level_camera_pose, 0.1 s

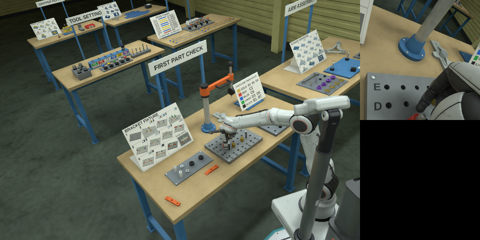R 132 1159 1316, -1 100 0, 0 0 100, 22, tips 21 36 177, 22 97 178, 9 62 103, -14 57 91, -31 56 83. Base. Camera 1211, -8 57 81, 99 14 0
R533790579499600500500500600022t500500500i500500500m500500500r500500500l500500500 B500500500

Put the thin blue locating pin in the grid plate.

R533786579499600500500500600022i500499500m500500502r500500502l501500501
